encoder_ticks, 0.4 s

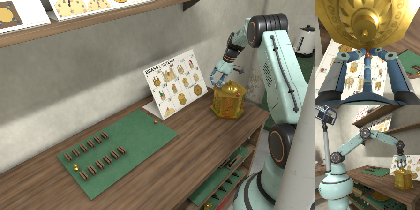R joints 46 49 69 22 57 -146, 496 -418 975, 23 13 -96, 0 99 13, 11, tips 0 -13 146, 12 7 146, -13 7 146. Torso joints 312. Base. Camera -62 533 1587, 61 -55 -57, -69 -72 -5
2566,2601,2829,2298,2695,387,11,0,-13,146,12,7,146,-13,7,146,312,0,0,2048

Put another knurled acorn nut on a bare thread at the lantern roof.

2565,2606,2832,2300,2687,384,0,0,-1,140,-3,-3,137,3,-1,137,312,0,0,2048
